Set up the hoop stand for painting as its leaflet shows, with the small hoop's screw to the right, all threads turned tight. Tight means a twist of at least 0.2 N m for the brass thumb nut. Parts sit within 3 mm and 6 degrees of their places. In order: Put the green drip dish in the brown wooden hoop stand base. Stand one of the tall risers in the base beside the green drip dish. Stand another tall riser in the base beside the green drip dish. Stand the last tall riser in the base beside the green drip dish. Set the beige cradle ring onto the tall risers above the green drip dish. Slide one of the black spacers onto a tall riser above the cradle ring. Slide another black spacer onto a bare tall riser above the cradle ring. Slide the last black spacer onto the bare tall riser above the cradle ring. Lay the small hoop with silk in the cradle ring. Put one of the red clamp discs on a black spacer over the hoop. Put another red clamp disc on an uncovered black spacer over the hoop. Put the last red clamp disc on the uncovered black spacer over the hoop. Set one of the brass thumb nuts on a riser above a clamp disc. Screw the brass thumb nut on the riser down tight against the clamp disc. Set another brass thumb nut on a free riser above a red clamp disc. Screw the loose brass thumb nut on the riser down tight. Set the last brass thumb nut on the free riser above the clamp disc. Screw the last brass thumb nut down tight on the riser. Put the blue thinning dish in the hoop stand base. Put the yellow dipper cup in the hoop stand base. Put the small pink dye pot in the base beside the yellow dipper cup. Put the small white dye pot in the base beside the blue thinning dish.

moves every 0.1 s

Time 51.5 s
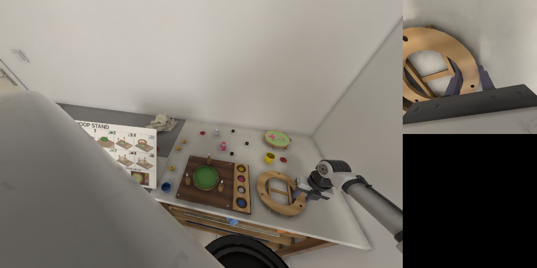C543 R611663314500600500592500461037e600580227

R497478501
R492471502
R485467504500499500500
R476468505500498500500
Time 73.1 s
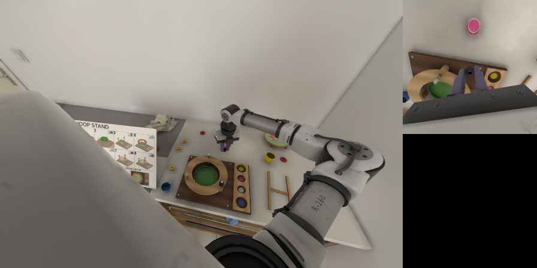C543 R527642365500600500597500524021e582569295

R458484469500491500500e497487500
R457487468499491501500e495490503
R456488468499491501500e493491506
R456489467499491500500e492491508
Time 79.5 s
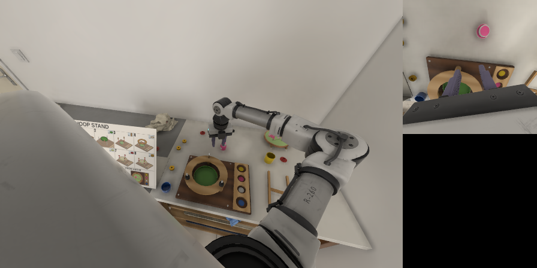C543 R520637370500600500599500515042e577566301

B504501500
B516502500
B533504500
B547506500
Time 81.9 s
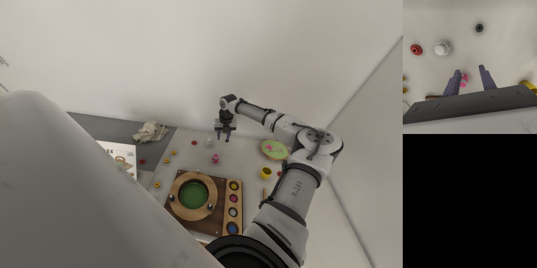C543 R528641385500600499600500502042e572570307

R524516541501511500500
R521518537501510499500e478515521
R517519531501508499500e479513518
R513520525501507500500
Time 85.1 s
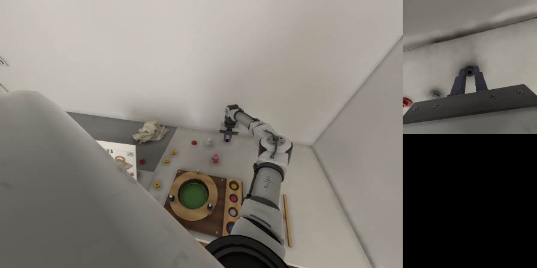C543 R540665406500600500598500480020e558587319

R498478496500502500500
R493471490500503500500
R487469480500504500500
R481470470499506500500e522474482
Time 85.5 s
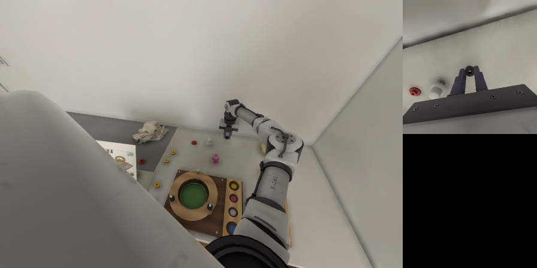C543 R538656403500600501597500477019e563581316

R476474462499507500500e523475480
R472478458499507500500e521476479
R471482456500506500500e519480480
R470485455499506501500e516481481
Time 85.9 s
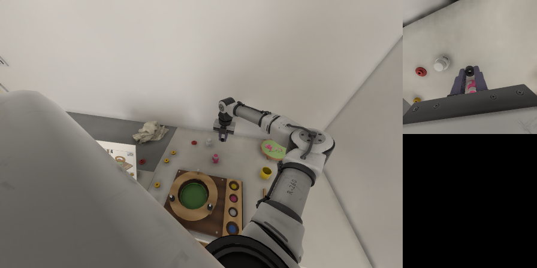C543 R527645386501600501595500468019e572571308

R470486454499507501500e513482483
R470487454499507501500e510482485
R470487454500507500500
R469487454500507500500
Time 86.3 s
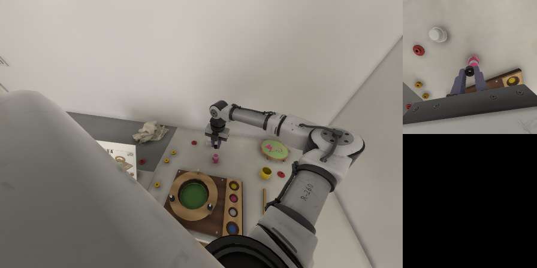C543 R515639367500600501591500459019e576564301

R469488454499507500500e503485491
R469487455499507501500e501485493
R470489455499507501500e500485494
R470491455500506501500e498486496
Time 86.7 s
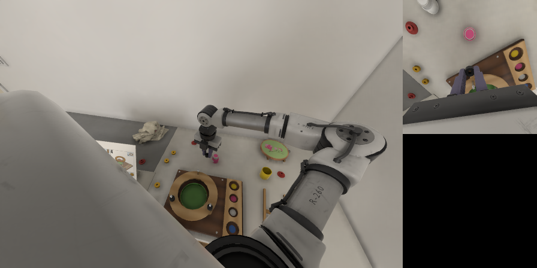C543 R505635351500600500587500451019e577558298

R473498459500505500500
R478505468500505500500
R486512480
R494515491499502501500
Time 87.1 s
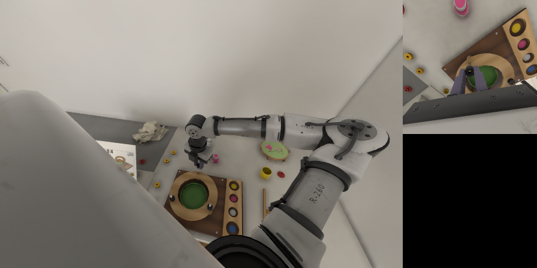C543 R495636335501600501583500445019e575556299

R499512498
R500506500
hold
hold
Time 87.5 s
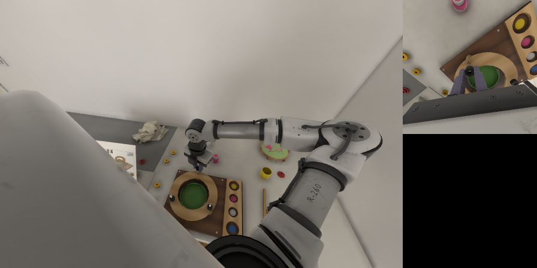C543 R494639334500600500583500444019e576558300

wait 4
R500500501
R500501501
R500503501
R500504501
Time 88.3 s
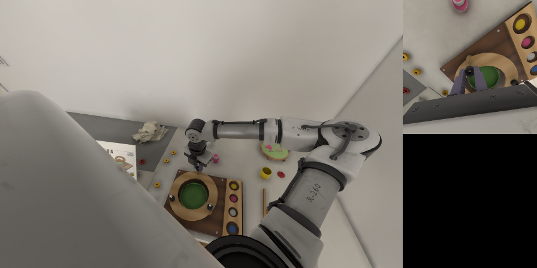C543 R495639335500600500583500444019e576558300

R499504500
R499504500
R500504500
R500505500e498498501
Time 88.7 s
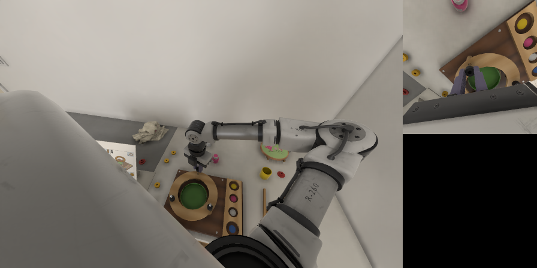C543 R494641335500600500583500444019e575559300

R500504500e498497501
Re498499501
hold
hold
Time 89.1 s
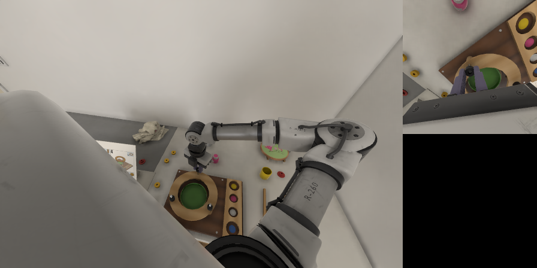C543 R494642335500600500583500444019e575558301

hold
R500505500
R500511500
R500516500
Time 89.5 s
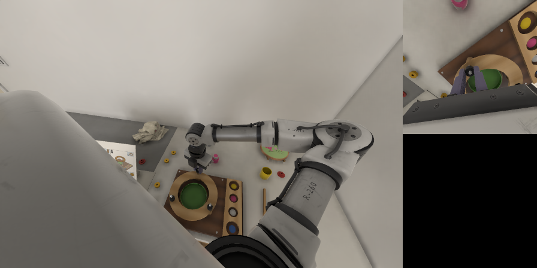C543 R494644335500600500583500444019e575560301

R501516500
R501513500
R500508500501500499516
R500504500
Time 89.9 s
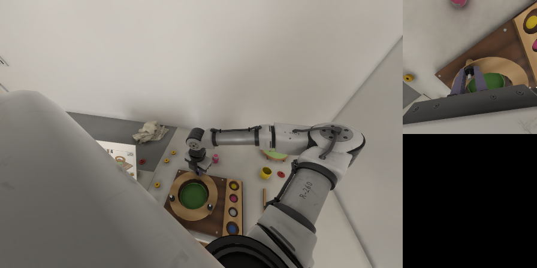C543 R494649335500600501583500444020e575563302

R500501500500500500500
hold
hold
hold
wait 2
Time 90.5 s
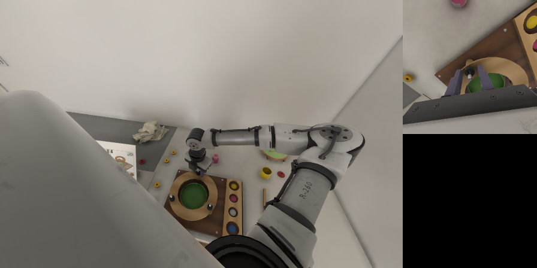C543 R494649335500600500583500444035e575563302

R500491500
R500481500500500500503
R501472500500498500500e502484492
R506470501499496500500e504484489
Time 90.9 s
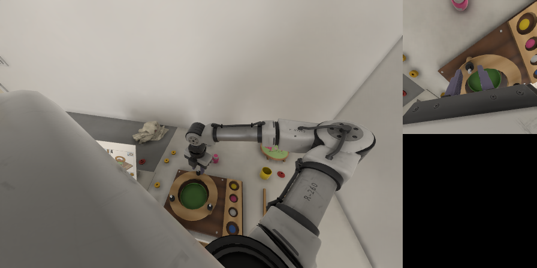C543 R495641335500600500584500446038e575560301

R519475506497490501500e512492483
R534484511496485502500e519502477
R546494514495481502500e522510475
R552499515494479502500e521514476
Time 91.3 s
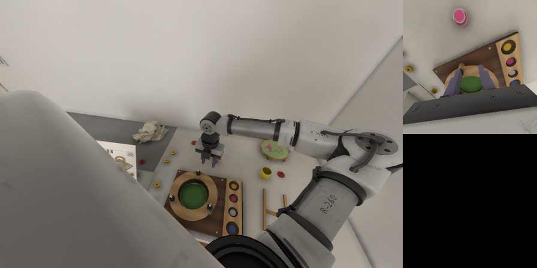C543 R509636339498600495594500465038e582559292

R554503516494478502500e517514480
R555505517494478501500e513511484
R555505517494478500500e509510489
R556505517494478500500e506509493
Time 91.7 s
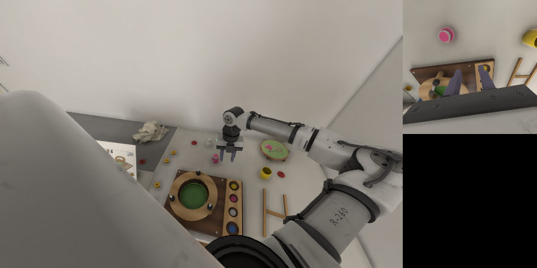C543 R531637347499599486600500494038e588564286

R556505516494478499500e504508496
R556505516494477499500e501507501
R555504517494477498500e499505504
R556504517494478498500e498504505
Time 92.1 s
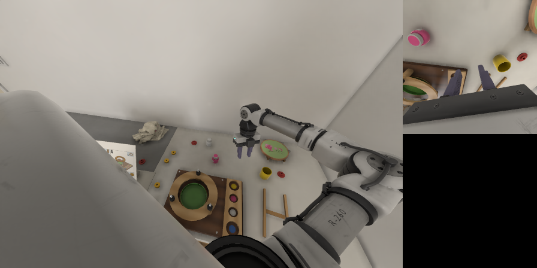C543 R553639354506597478597500525038e589567285

R556505518495478498500e497504507
R556505518495478497500e496504508
R556504518495477496500e494503512
R556504518495477496500e493502513
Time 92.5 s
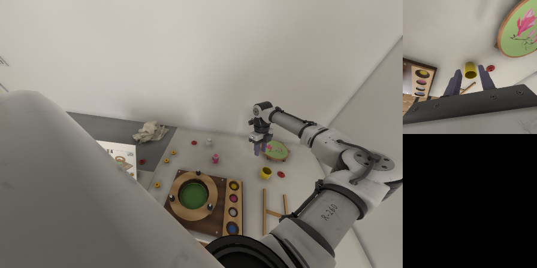C543 R573641360514596475587500550038e587569288

R557504519495477496500
R557504519496478496500
R556504520496478495500
R557504520497477494500e492505513
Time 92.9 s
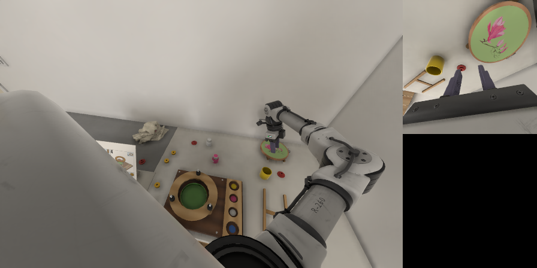C543 R599643369528593475565501576038e584572293

R556504521497477494500e491506513
R557503521497477494500e491509513
R556506521498477494500e491511514
R554509521498478494500
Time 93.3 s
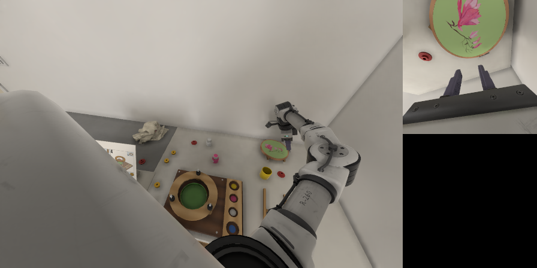C543 R622645377542589482538500593038e581575299

R545515518499480494500
R534519515499483495500
R519520509500489497500
R506516506501494498500
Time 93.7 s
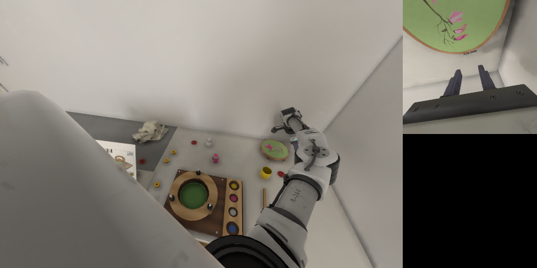C543 R634652381548587490520501598038e577582303

R500510503
hold
hold
hold
hold
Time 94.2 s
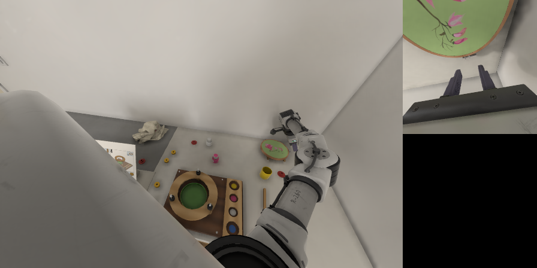C543 R634654382549586491518500598038e578583302

R500505501500499500500
R501511501500498500500
R501516500
R502516500500499500500
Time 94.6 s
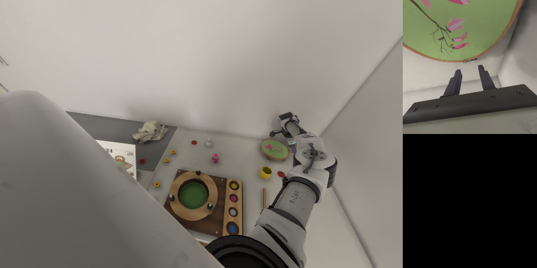C543 R634658382550587492517500599038e578585303

R501513500500499500500
R500509500
R500505500
hold
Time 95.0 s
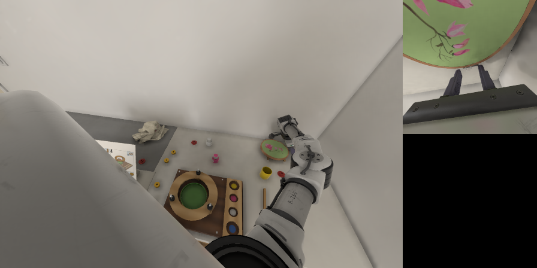C543 R634662382550587492516500599038e577588303

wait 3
R499500500
R498501501500500500461
hold
hold
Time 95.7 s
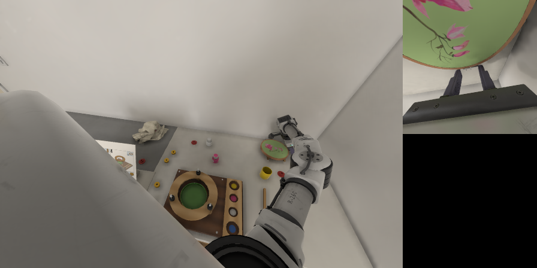C543 R634662382550586492516500599038e577588303

hold
hold
hold
hold
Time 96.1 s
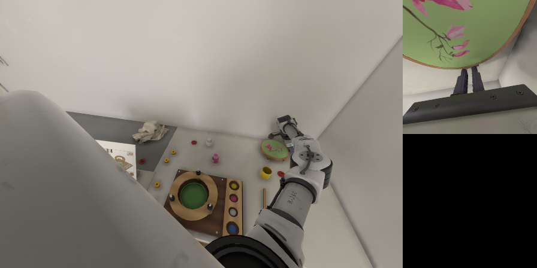C543 R634662382550587492516500599011e577588303

hold
R500498500
R501491499e501490501
R501482499e503485496
R495474495
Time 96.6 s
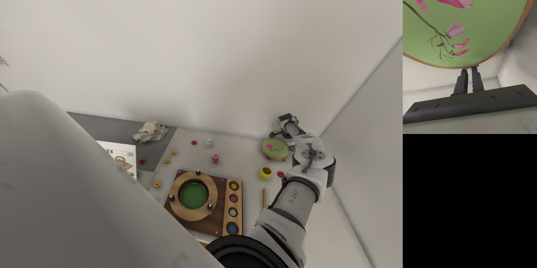C543 R634658382550586493516500599011e578586303

R486472491
R476472485
R466476479
R459481474499501501500e515468471
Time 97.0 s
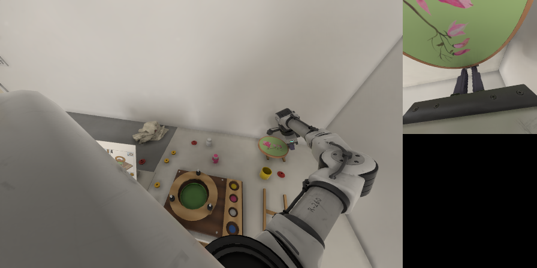C543 R623647375550586493515499599011e585575293

R455484471
R453488470
R451491470500501501500e507478479
R451493470
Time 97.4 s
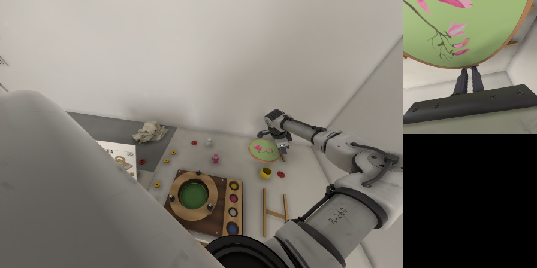C543 R607643364550586492516499599011e589564283

R451492470
R451493470499501500500
R451493470e499485491
R451493471e498485493
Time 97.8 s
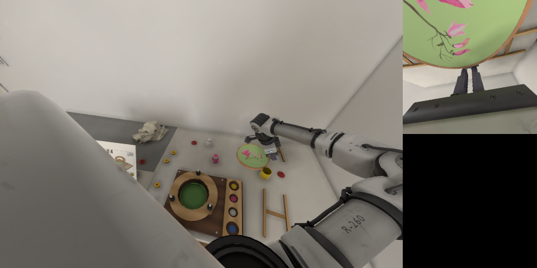C543 R585639350550586492517500599011e590558277

R452493471500501501500e498486494
R455493473e498489497
R460494476e497492500
R471496483e497495501
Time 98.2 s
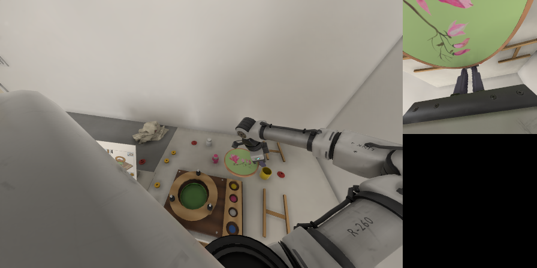C543 R569636339550586492518499598011e589553276

R481497489
R491499495
hold
hold
hold
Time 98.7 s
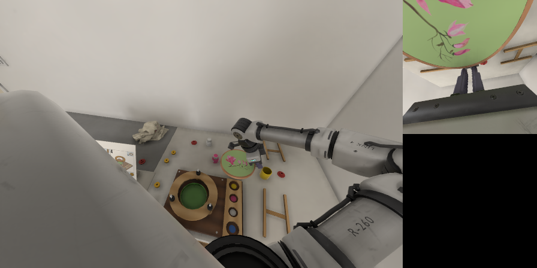C543 R565636337549586491518500598011e588552276

B496500500
B486499500
B477499500
B476499500
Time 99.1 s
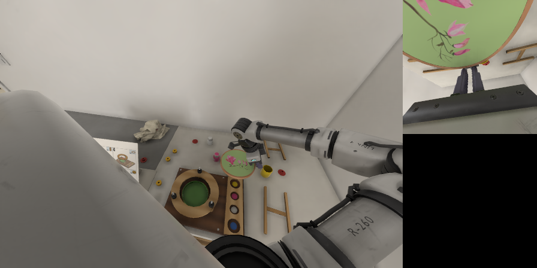C543 R565636337549587491518500598011e588552276

B485499500
hold
hold
hold
